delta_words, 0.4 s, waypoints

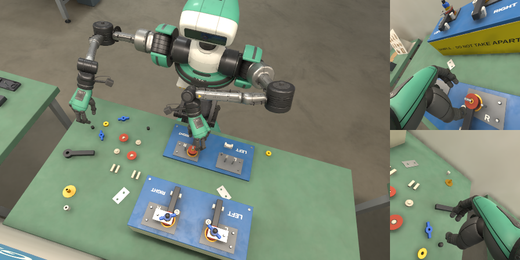R -388 837 562, -1 100 -1, -36 -1 -93, 32, tips 15 23 125, 24 71 126, 6 70 125, -10 40 66, -21 39 60. L 68 859 471, -1 100 0, -48 0 88, 54, tips 15 -12 124, 24 -81 125, 6 -81 125, -10 -40 66, -22 -40 59. Base. Camera 990, 7 85 52, 100 -8 0

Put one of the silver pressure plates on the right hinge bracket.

R right 0 open 1t500500500i500500500m500500500r500500499l500500500 L right 0 open 1t500500500m500500500r500500500l500500499 B498495514
